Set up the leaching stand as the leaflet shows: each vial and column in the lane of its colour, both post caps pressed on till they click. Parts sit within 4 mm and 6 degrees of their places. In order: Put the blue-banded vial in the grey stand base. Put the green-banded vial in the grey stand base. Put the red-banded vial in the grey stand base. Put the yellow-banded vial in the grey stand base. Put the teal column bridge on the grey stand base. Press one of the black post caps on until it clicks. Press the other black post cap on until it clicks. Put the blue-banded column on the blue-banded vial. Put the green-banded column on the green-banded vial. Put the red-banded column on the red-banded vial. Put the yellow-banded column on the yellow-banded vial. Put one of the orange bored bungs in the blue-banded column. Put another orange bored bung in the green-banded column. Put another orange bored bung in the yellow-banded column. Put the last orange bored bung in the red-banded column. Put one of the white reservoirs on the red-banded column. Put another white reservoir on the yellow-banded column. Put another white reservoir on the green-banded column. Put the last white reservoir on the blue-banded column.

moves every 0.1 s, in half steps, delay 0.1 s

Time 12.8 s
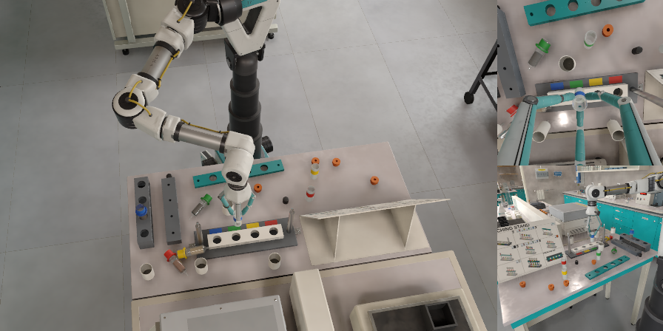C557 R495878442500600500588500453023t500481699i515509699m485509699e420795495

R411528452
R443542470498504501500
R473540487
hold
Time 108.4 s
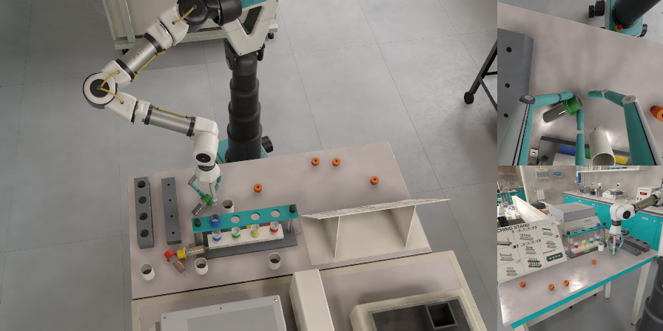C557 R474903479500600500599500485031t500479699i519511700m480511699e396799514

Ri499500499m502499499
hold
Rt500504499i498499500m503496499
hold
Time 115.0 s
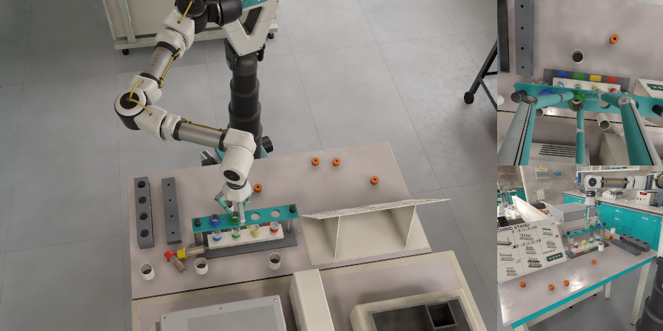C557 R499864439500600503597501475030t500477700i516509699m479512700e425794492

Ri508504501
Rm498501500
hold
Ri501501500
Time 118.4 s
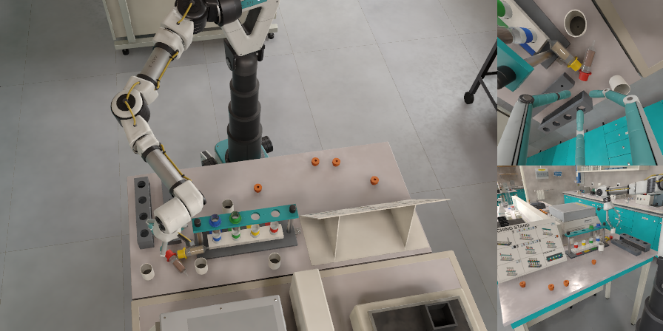C557 R439883424479595524411491456043t500472700i524514700m476514700e423800494

R498558504
R501530504
hold
hold
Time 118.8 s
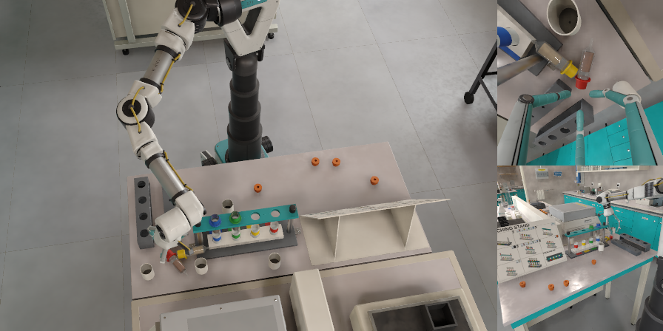C557 R439891424479595523410490457043t500472700i524514700m476514700e425803494

hold
hold
R501514504
R501532504
R501544504
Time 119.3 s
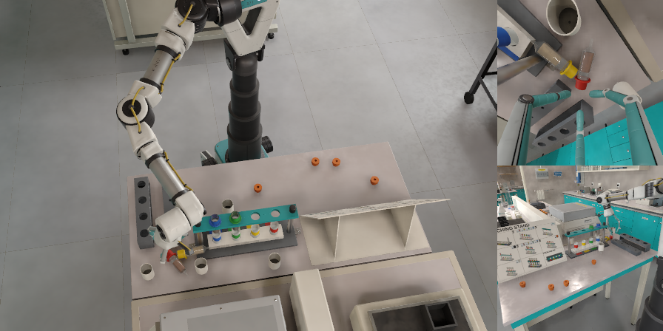C557 R439893424479595523410490457043t500472700i524514700m476514700e425804494

R503546503
R501544504e528516492
R501540504
R500524503
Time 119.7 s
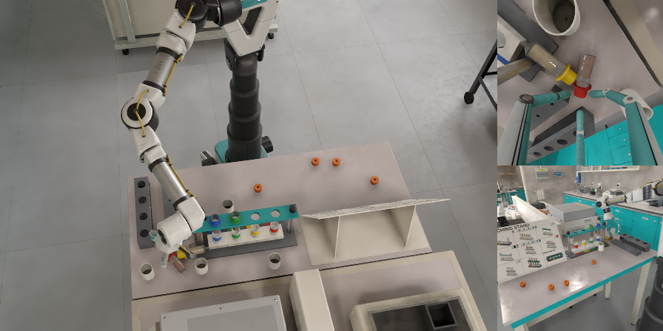C557 R439901425479595523410490457043t500472700i524514700m476514700e428807494

R501512504
hold
Rt500504500i498498500m503498500
Rt500509500i493496500m508495500
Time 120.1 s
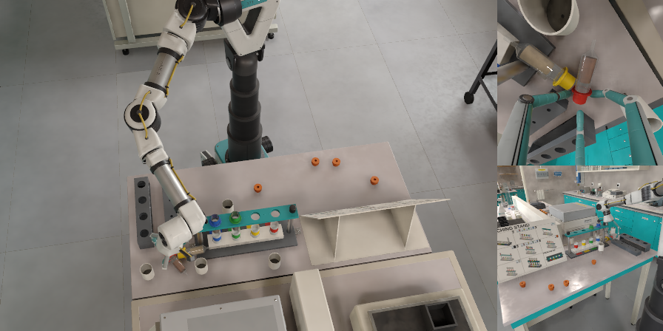C557 R439904425479595523410490457043t500472700i524514700m476514700e429807494

Rt500502499i498499499m503498499
Rt500503499i496498499m504498499
Rt500501500i497498500m503498500
Rt500499501
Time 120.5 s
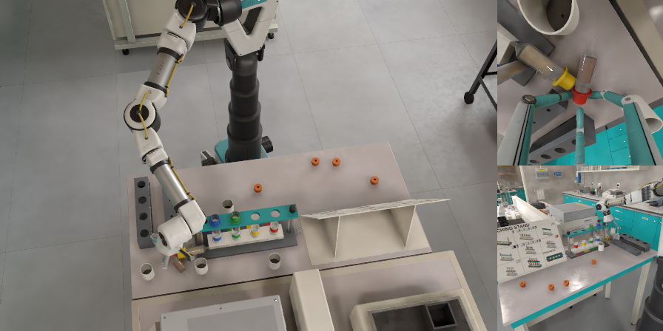C557 R439904424479595523410490457032t500477699i520512699m481511699e429807494

Rt500498500i502501500m503498500
Rt500503499i498499499
Rt500505499i497498499m502499499
hold
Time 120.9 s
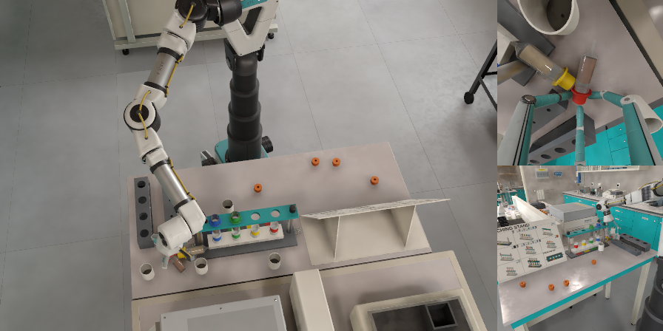C557 R439903424479595523410490457028t500478699i519512699m485508699e429807494

hold
hold
R501478504
R503458503
R501440502497500497500
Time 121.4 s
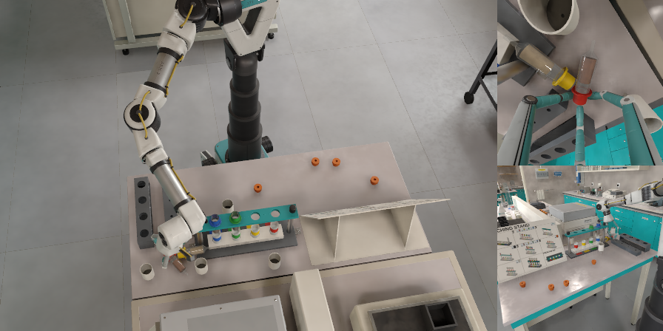C557 R439902425479595523410490457027t500479699i518512699m486508699e428806494

R502434499495500494500
R498430491487500488500
R498426483479500481500
R496420477472500474500
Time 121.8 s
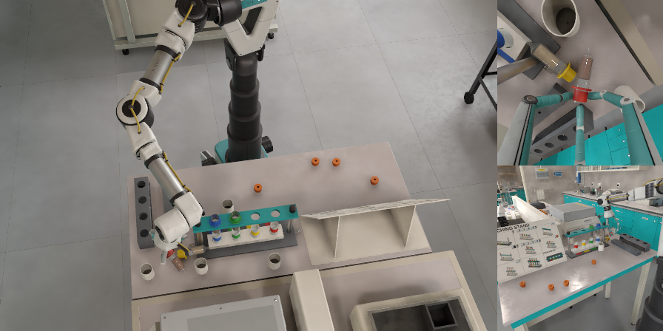C557 R439892423483597518410492457026t500479699i518512699m486508699e420802497

R495416475471500472500
R496408480475502477500i497497499
R500400487483500483500t500502500
R502384493491500489500e472458513
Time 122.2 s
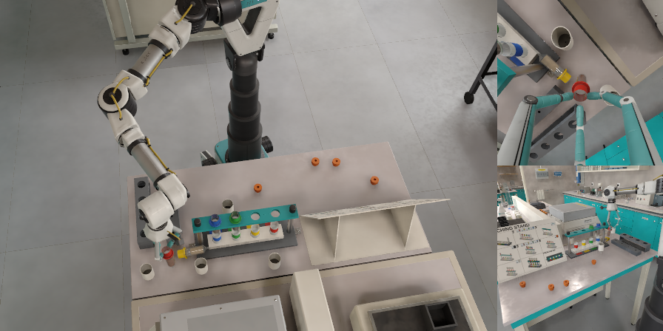C557 R439879418497600503409498458025t500480699i517511699m486508699e408796502

R502370499496500495500t500502500m501500500
R504360502t500503499
R507358505500500500500
R521362509502496499500i498497500m501499500
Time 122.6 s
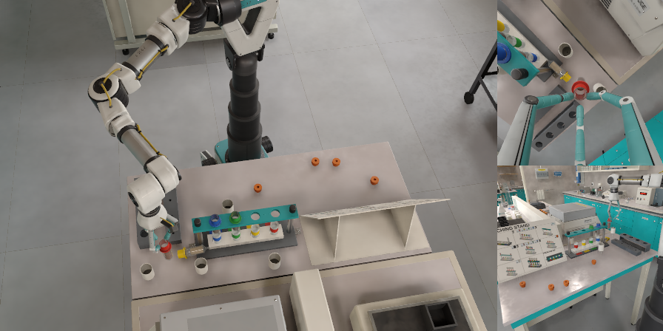C557 R440858416500600500409500458023t500481699i517510699m487508698e406788503

R536366514503490500500
R564382522503482500500
R589402527503474500500i497497499e536474472
R611432534504468499500e541480470
